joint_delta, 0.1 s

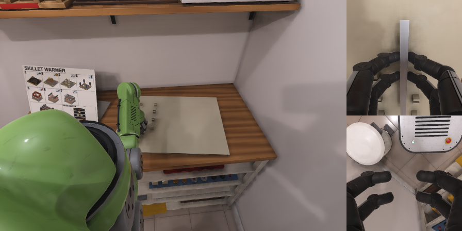R joints -5 -40 -10 136 147 105 62, 173 -190 768, 0 0 -100, 0 100 0, 34, tips 19 -25 130, 18 25 131, -18 25 131, -18 -25 130. L joints 47 -4 71 38 131 133 31, 396 535 929, 0 0 -100, -60 80 0, 6, tips 18 10 146, 18 -12 146, -18 -11 146, -18 10 146. Torso joints 751. Base. Head 39 46. Camera 93 53 1599, 54 44 -72, 63 -77 0

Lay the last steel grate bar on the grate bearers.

R501500500500501499499500t500500500i500500500m500500500r500500500 L505498513498491513496494t500478488i500530483m500530483r500471483 B500500500 E499500
